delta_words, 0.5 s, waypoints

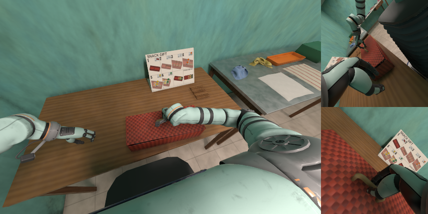R 28 533 310, -5 100 -6, -19 5 98, 2, tips 13 31 104, 17 46 105, 4 46 105. L -317 464 162, 0 100 0, -93 0 -37, 25, tips 13 -20 105, 18 -58 105, 3 -58 105. Base. Head -17 52. Camera 687, 1 80 60, 100 -1 0

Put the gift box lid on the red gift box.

R right 1 down 6 cw 1 close 2t501505498i500495498m500498499 L right 0 tipaway 0 open 1t500500500i500500500m500501500 B500500500
